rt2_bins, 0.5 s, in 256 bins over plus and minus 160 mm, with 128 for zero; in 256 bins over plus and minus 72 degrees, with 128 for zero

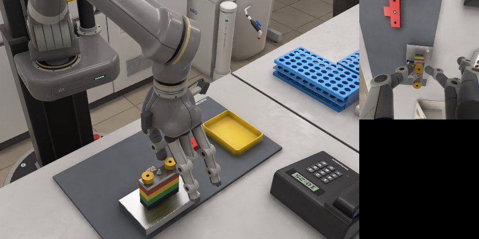R 699 26 134, 0 0 -100, 98 19 0, 28, tips 0 -27 175, 30 100 174, 0 24 178, -30 103 173. Base. Camera 1232 -297 769, -64 41 -65, 53 85 2

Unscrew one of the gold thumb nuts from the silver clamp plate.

0 128 128 128 128 128 35 220 128 130 129 128 142 117 128 124 129 128 141 118 128 128 128
